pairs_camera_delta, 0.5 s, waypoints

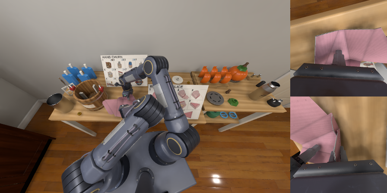R -146 11 864, -2 61 80, 21 -78 60, 9. L -160 111 844, -15 5 99, -92 -36 -12, 0. Base. Camera 780, 0 -56 -83

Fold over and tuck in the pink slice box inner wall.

R: position x=+1 y=-8 z=+1 rotation rx=-0.2 ry=-0.1 rz=+0.0 grip=-5 | L: position x=+1 y=+1 z=+4 rotation rx=-0.1 ry=+0.0 rz=+0.2 | base forward=+0 left=+0 turn_left=+0.0
